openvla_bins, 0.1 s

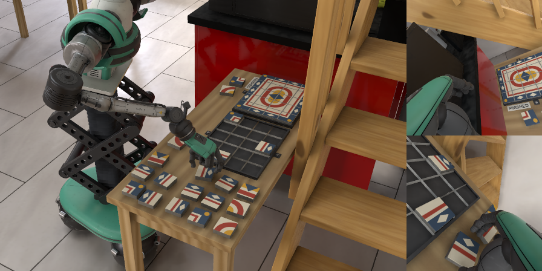R 7 100 1612, -1 81 59, 97 15 -18, 63, tips 16 8 125, 24 85 126, 6 85 126, -10 41 66, -21 39 59. L 135 -566 1938, -1 80 59, -99 -10 12, 96, tips 15 12 123, 21 -106 124, 4 -106 125, -13 -107 122, -28 -104 102. Camera 1081, 1 -80 -60

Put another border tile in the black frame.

128 130 130 128 129 129 167 128 128 128 128 128 128 128 128 128 128 128 128 128 128 128 128 128 128 128 128 128 255 128 128 128 128 128 128 128 128 128 128 128 128 128 128 128
